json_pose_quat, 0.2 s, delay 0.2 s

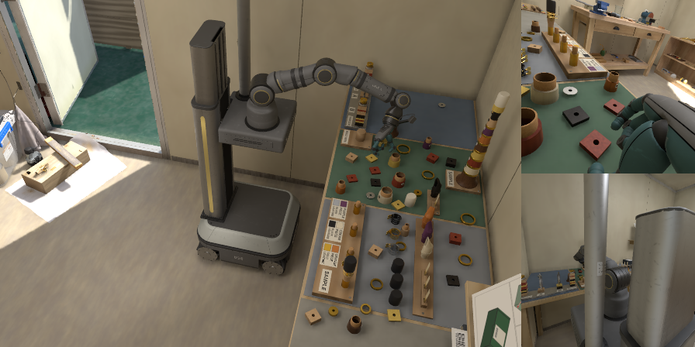R 577 -108 62, 29 -42 -86, -79 -61 3, 29, tips 13 11 90, 13 68 92, 5 36 62. Base. Camera 447 -1571 1318, -17 69 -70, 97 25 1
{"arm": {"position": [0.577, -0.108, 0.062], "rotation": [0.130, 0.869, -0.420, 0.228], "gripper": 0.029, "thumb": [0.013, 0.011, 0.090], "index": [0.013, 0.068, 0.092], "middle": [0.005, 0.036, 0.062]}, "base": [0.000, 0.000, 0.000]}

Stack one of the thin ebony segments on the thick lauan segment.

{"arm": {"position": [0.558, -0.191, 0.041], "rotation": [0.127, 0.829, -0.503, 0.207]}}
